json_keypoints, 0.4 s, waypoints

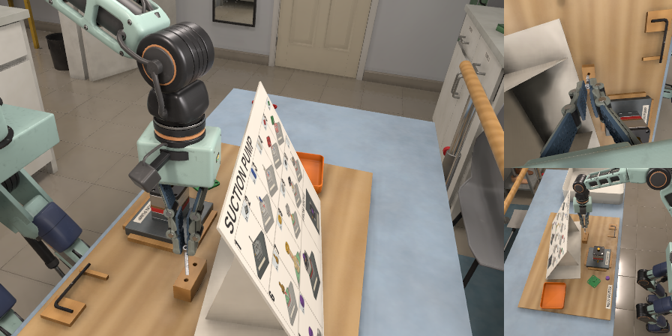R 579 -159 133, 0 1 -100, -99 -16 -1, 8. Base. Camera 778 -587 569, -20 82 -54, 96 27 6
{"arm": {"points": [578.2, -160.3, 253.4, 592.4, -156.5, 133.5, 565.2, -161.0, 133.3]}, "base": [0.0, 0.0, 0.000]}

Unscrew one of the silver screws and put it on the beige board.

{"arm": {"points": [576.3, -160.7, 245.4, 586.7, -157.7, 125.4, 567.0, -160.9, 125.3]}, "base": [-0.3, 0.0, 0.000]}
